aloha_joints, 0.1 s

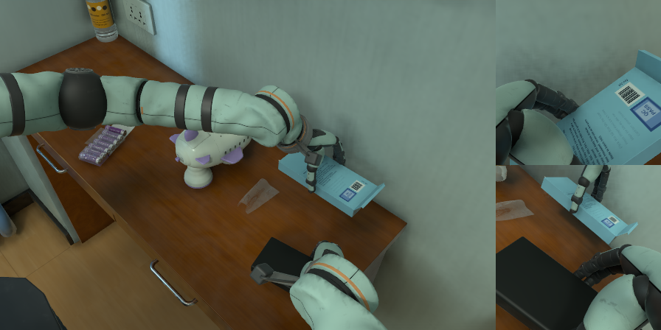R joints 73 62 -78 109 64 -45 74, 518 -113 74, -10 25 -96, 93 37 0, 60, tips 13 4 104, 20 77 105, 6 76 105. L joints 74 22 -55 61 55 -71 89, 683 18 78, 4 -26 -97, -99 -16 0, 69, tips 12 1 105, 18 -81 107, 4 -80 105. Torso joints 202. Base. Camera 253 -322 678, 41 55 -73, 80 -60 -1
[1.293, 0.378, -0.952, 1.063, 0.955, -1.237, 1.555, 0.86, 0.012, 0.001, 0.105, 0.018, -0.081, 0.107, 0.004, -0.080, 0.105, 1.273, 1.081, -1.369, 1.909, 1.123, -0.783, 1.294, 0.75, 0.013, 0.004, 0.104, 0.020, 0.077, 0.105, 0.006, 0.076, 0.105, 0.202, 0.000, 0.000, 0.000]

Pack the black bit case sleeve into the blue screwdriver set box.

[1.292, 0.379, -0.952, 1.065, 0.955, -1.238, 1.556, 0.67, 0.012, -0.011, 0.106, 0.018, -0.077, 0.108, 0.003, -0.071, 0.105, 1.273, 1.082, -1.369, 1.910, 1.124, -0.784, 1.294, 0.56, 0.014, 0.018, 0.104, 0.020, 0.072, 0.106, 0.005, 0.068, 0.104, 0.202, 0.000, 0.000, 0.000]
